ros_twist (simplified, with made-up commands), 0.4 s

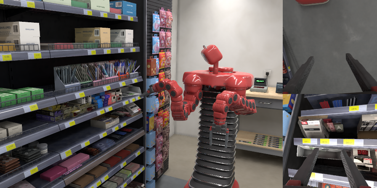R 431 -466 215, -23 -84 -50, 97 -26 0, 55. L 655 169 9, 0 0 -100, 0 100 0, 80. Camera 2225 481 633, -86 -47 -20, -48 88 0

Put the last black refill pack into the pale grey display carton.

right_twist: {linear: {x: -0.001, y: -0.002, z: -0.003}, angular: {x: 0.00, y: 0.00, z: 0.00}}
right_gripper: {position: 0.055}
left_twist: {linear: {x: 0.000, y: 0.000, z: 0.000}, angular: {x: 0.00, y: 0.00, z: 0.00}}
left_gripper: {position: 0.080}
